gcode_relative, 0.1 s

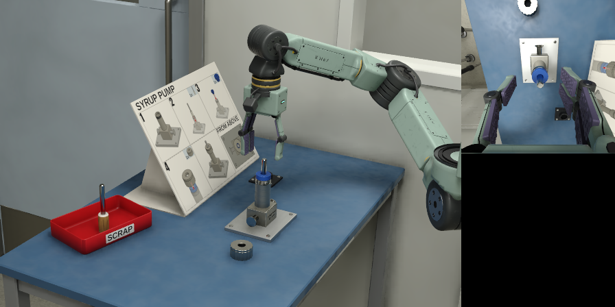R 666 27 199, 0 1 -100, 100 -2 0, 66. Camera -19 1483 852, 43 -82 -38, -88 -47 2

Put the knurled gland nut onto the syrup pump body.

G91 G1 X-3.1 Y19.7 Z-4.9 A0.1 B0.0 C3.7 S65.8
